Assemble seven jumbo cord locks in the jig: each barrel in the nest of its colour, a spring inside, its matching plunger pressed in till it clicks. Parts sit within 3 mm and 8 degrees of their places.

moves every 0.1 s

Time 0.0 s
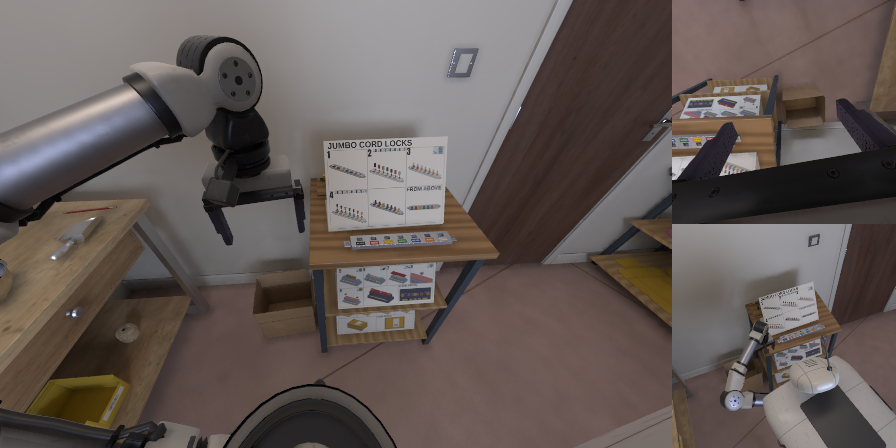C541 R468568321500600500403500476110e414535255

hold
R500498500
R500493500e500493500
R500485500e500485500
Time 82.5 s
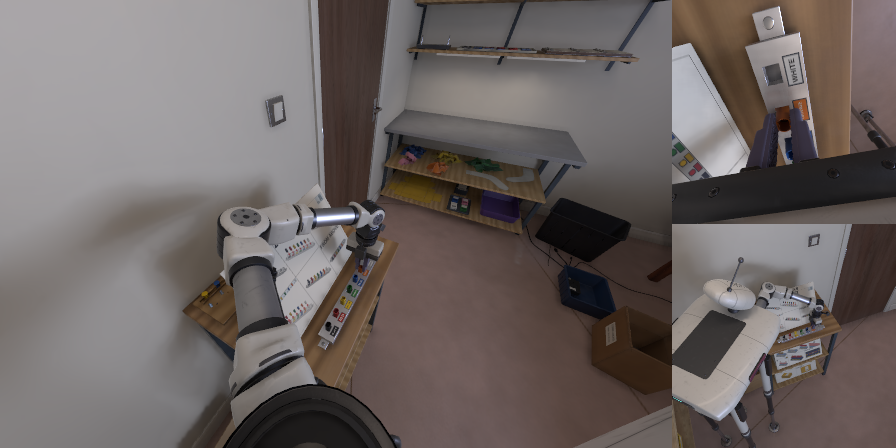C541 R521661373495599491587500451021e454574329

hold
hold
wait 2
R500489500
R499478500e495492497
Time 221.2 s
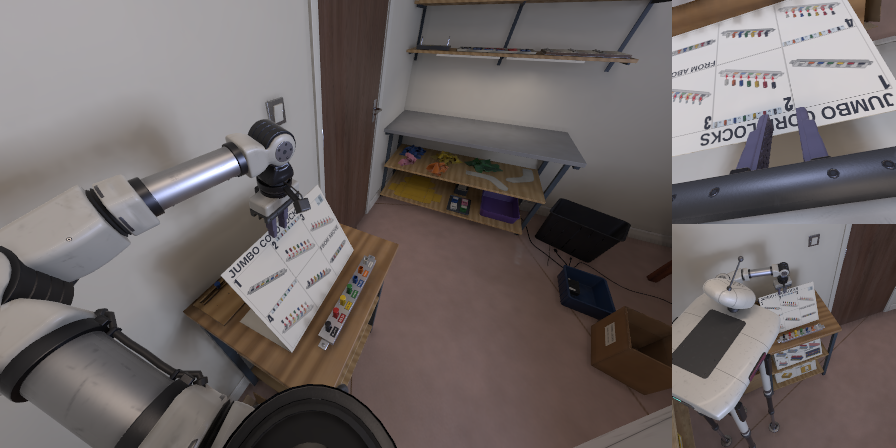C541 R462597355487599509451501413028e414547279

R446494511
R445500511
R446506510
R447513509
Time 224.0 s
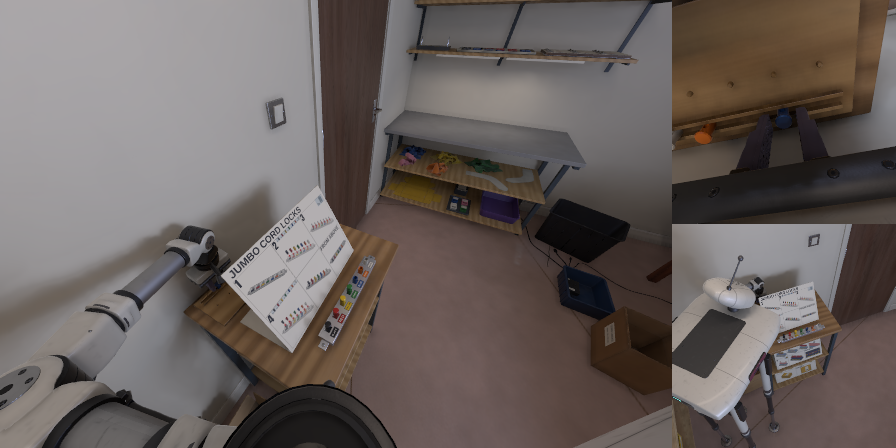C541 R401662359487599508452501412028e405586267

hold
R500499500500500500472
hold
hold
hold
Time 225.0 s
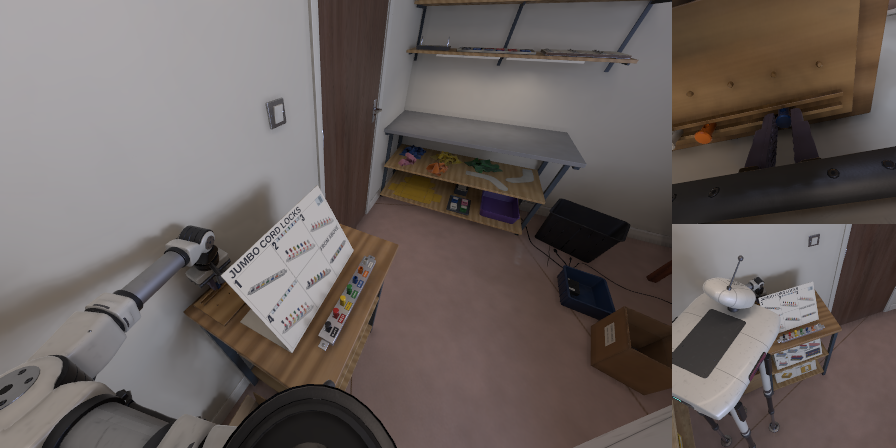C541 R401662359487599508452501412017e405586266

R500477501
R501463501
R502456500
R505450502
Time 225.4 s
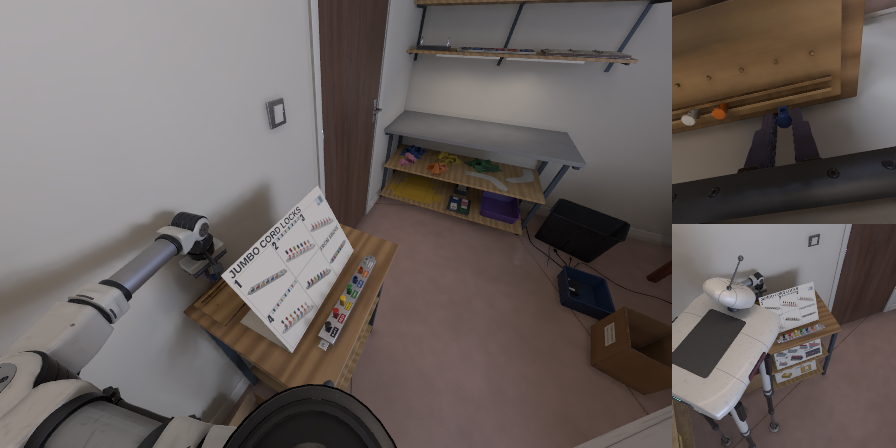C541 R401648359486599508452501412018e405579266

R509447504
R514446506e502477503
R517447506e504476507
R519449508e505476508
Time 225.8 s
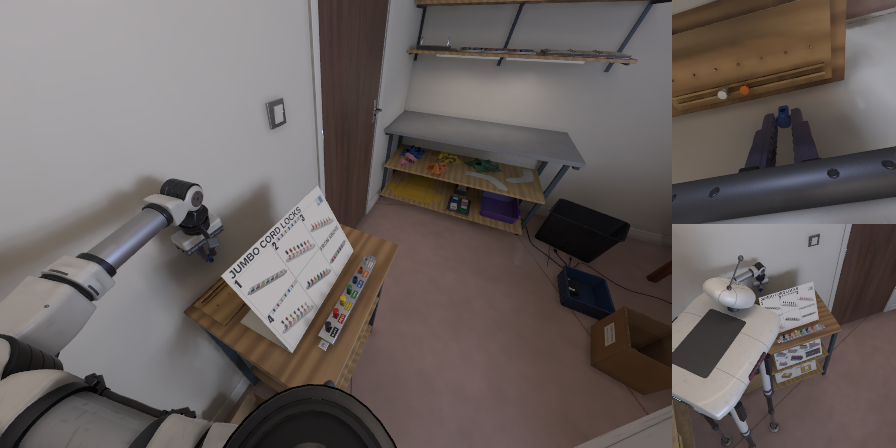C541 R407625361486599508452501412017e406568267

R521450509e507474512
R524451508e508474512
R528453507
R533458505
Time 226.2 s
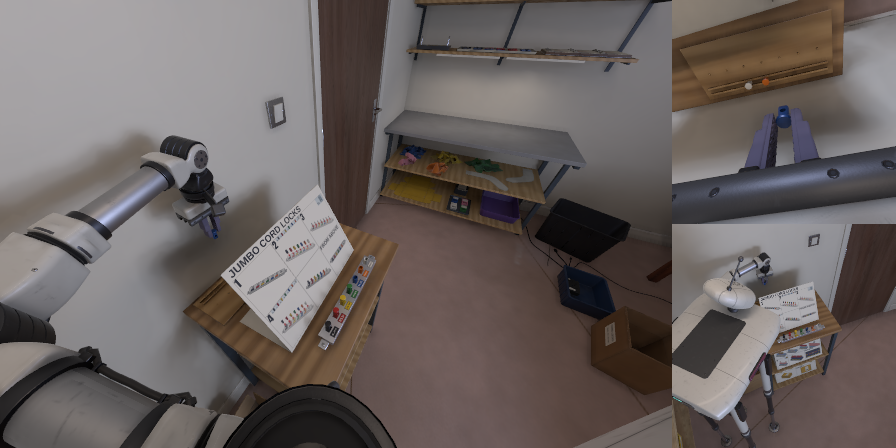C541 R416604364486599508452500412017e409556272

R539463504
R545471501
R550478498
R553486495
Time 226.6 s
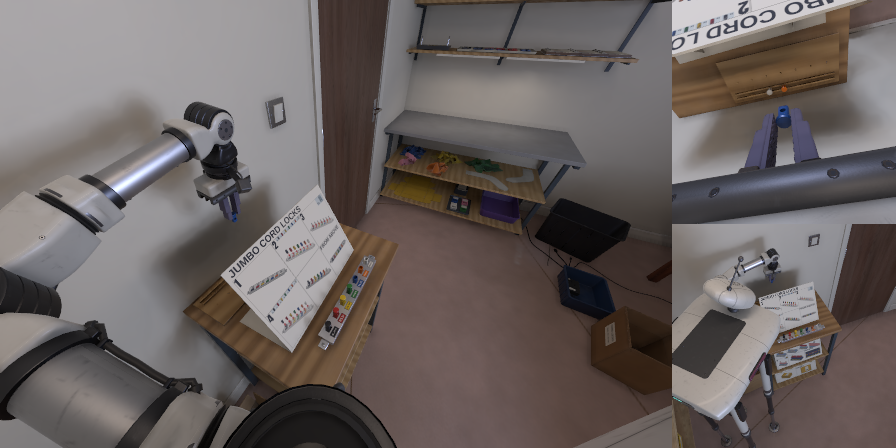C541 R435591365486599508452500412017e413548277

R555492493
R555499493
R555505493
R554511494
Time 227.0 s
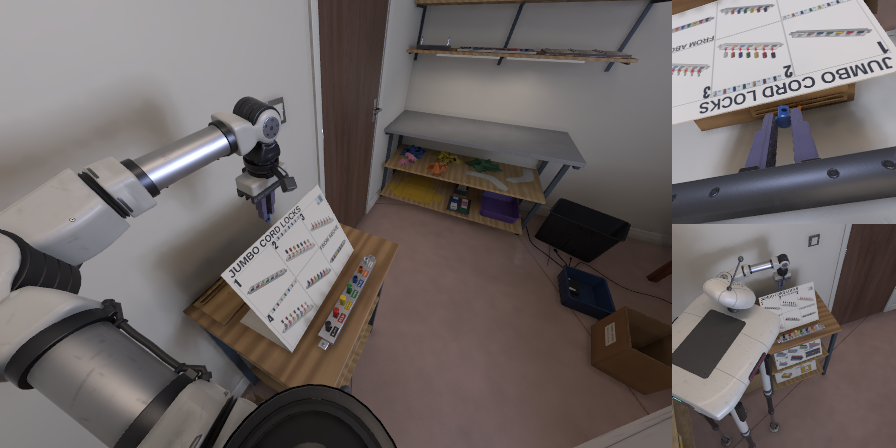C541 R458590361486599507452500412017e417544283

R553516495
R551522497
R548528498
R544534500
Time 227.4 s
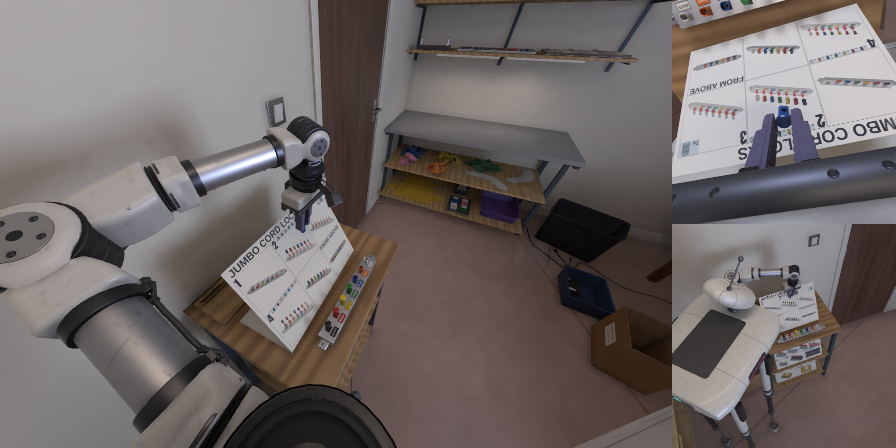C541 R479599360486599507452500412017e423545294

R540538502
R537542503
R535544504501500500500
R533545504
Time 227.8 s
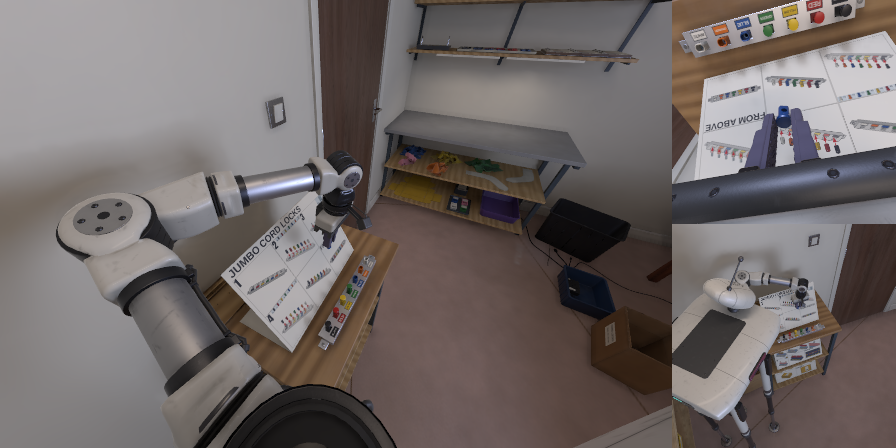C541 R496616360486599507452500412017e430551306

R532546505
R531547505
R530546504
R526545503
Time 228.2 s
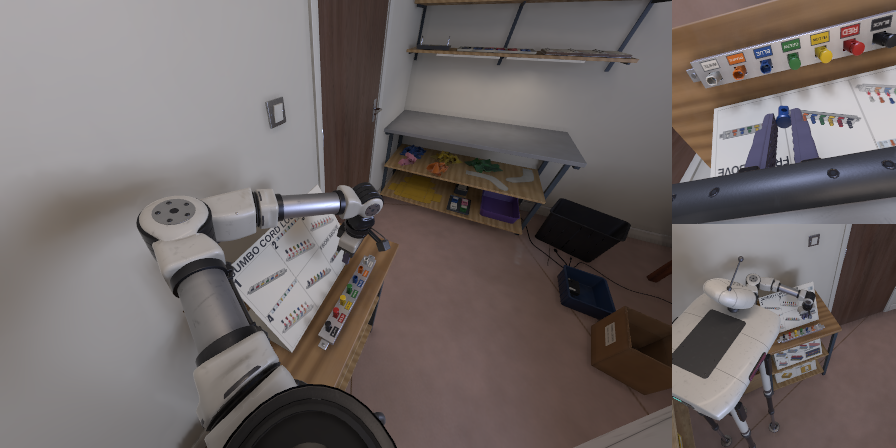C541 R509636362486599507452500412017e439560317

R521543503
R513537502
R506528501
R502515501
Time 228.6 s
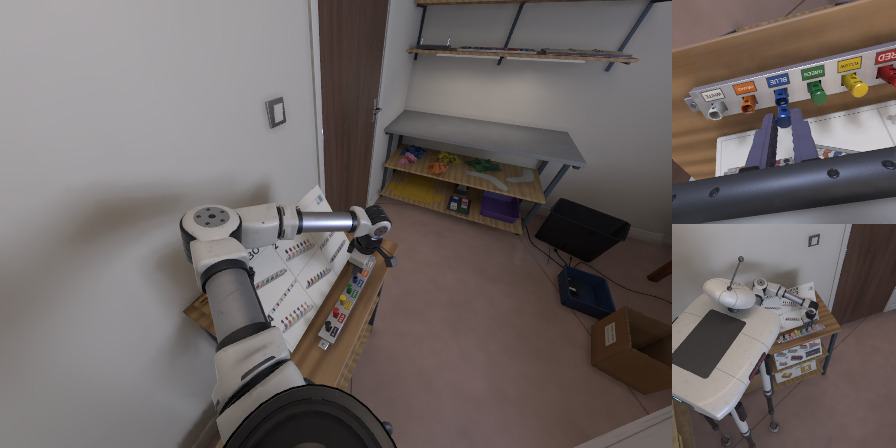C541 R515652363486599507452500412017e444569323

R501505500
hold
hold
R500499500500494500500
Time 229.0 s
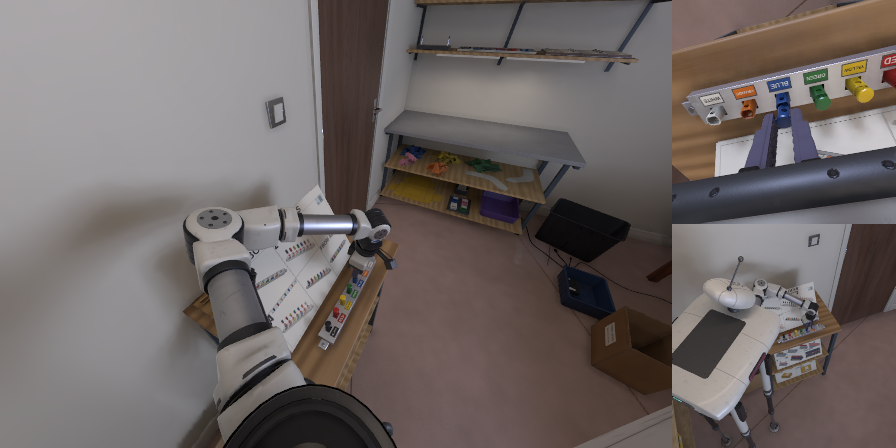C541 R515653363487599507453500412017e445570323

R500498499500488500500
R500499499500485501500
R500500500499485501500e504504503
R500500501499485500500
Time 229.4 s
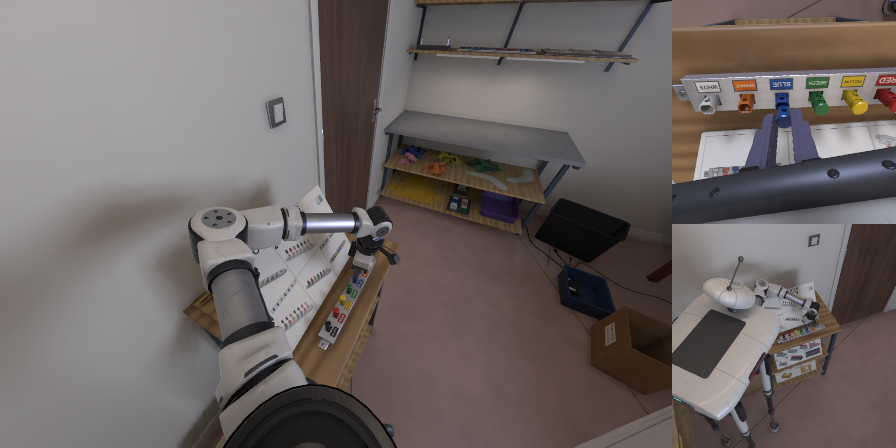C541 R515653363484599503473499404017e446570324

R500500500500486500500
R501500500500491500500
hold
hold
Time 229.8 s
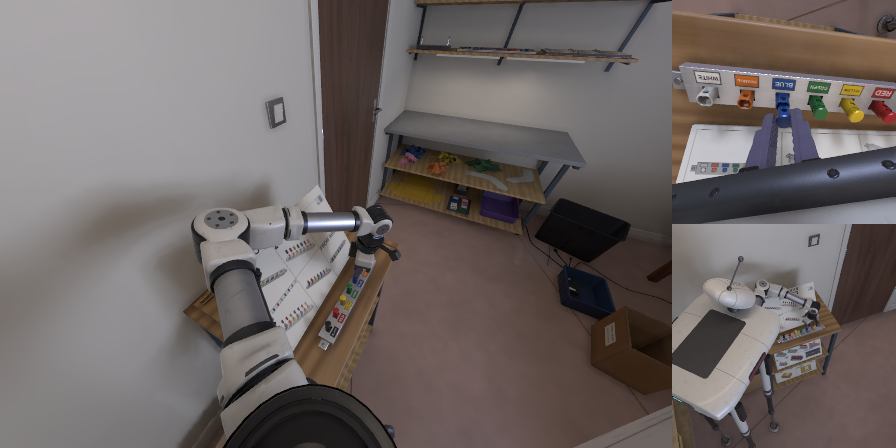C541 R516653363484599501483499401017e447571325

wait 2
R500501500
R500503501
R500505501
R500506500
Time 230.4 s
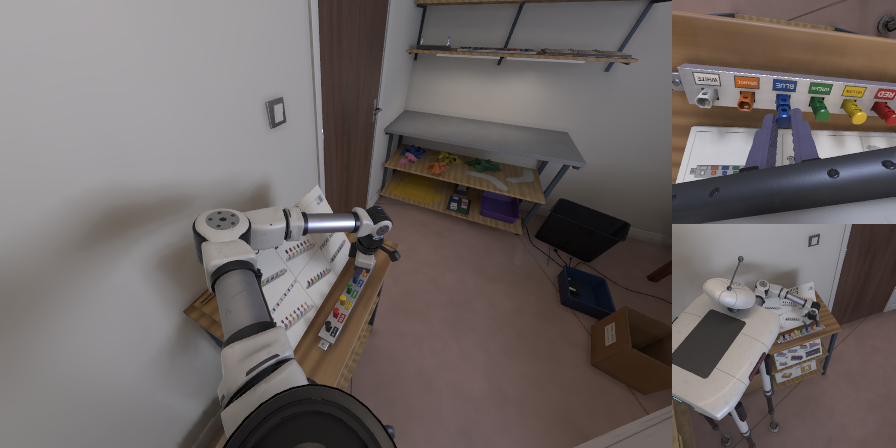C541 R516654363484599501483499401017e447572325

R500506500
R500506500
R500506500
R500506500
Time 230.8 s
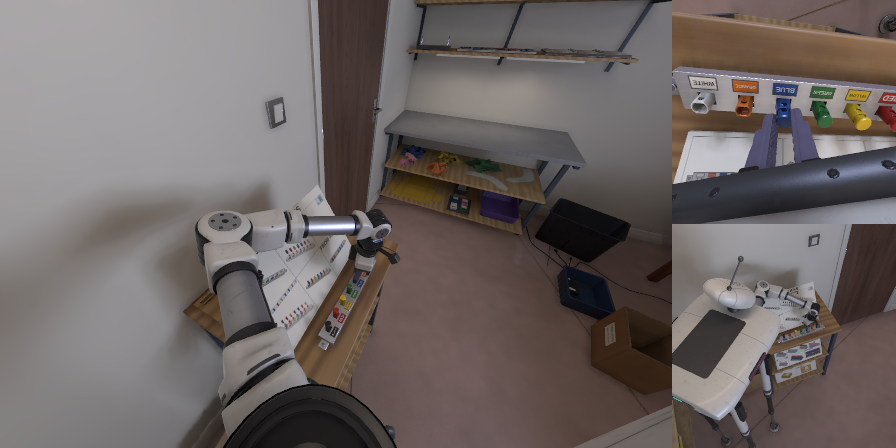C541 R516657363484599501483499401017e447573325

R500506500
R500506500
R500506500
R500509500
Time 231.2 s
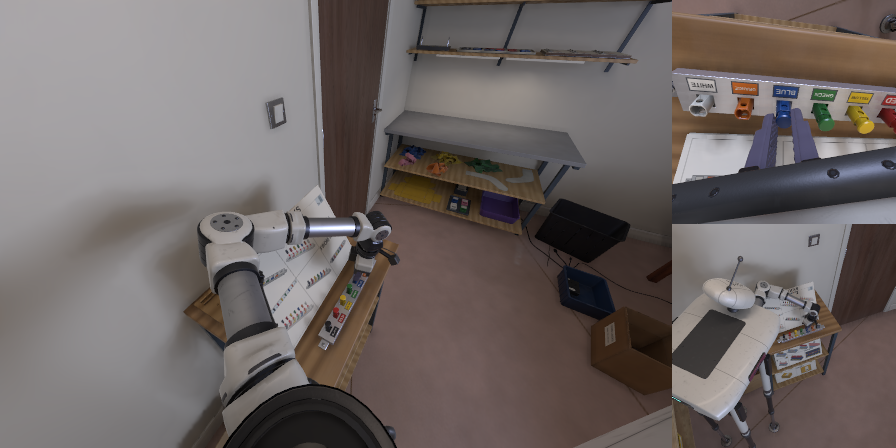C541 R516658363484599502483499401017e448574326

R499510500
hold
hold
hold
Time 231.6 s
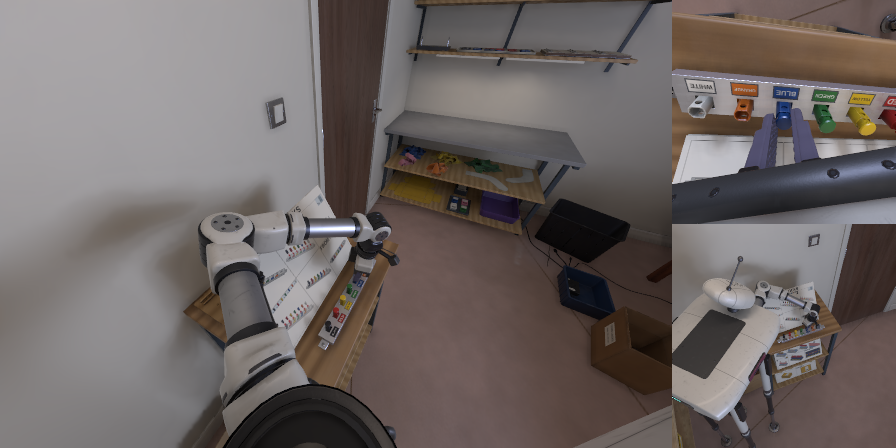C541 R516659363484599502483499401017e448574326

R499504500
R499500500500500500511
hold
hold
